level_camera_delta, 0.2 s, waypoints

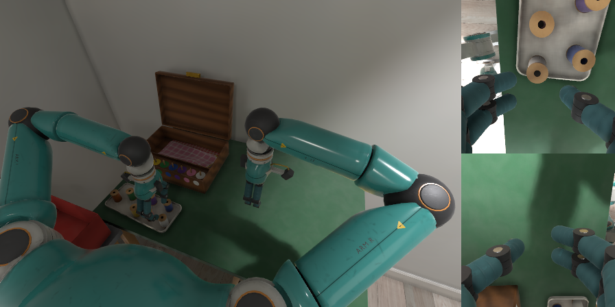R 58 517 391, 0 100 0, -38 0 -93, 24, tips 0 -21 146, 12 20 146, -12 20 147. L -239 596 409, 0 100 1, 38 -1 92, 39, tips 0 29 145, 12 -28 147, -12 -28 147. Base. Camera 1479, -2 68 74, 100 3 0

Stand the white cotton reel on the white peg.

R500501500501500500501t500500500i500500500m500500500 L500521500502500499499t500500500i500500500m500500500 B500500500
